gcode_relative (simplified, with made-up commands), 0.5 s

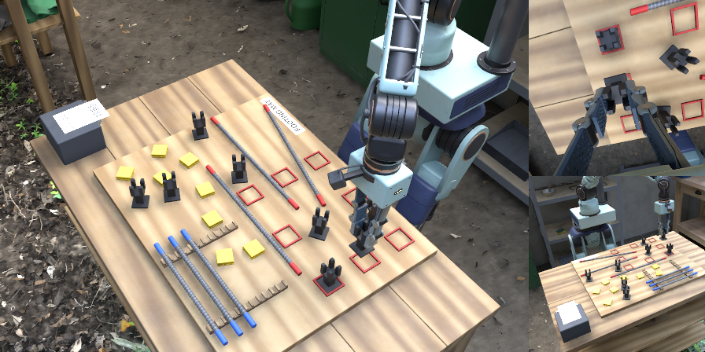R 472 307 989, 4 0 -100, 1 -100 0, 27. Base. Camera 1027 765 1893, -39 -55 -73, -82 57 0

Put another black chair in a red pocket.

G91 G1 X-20.2 Y-2.7 Z-35.1 A0.0 B0.1 C-0.7 S0.0
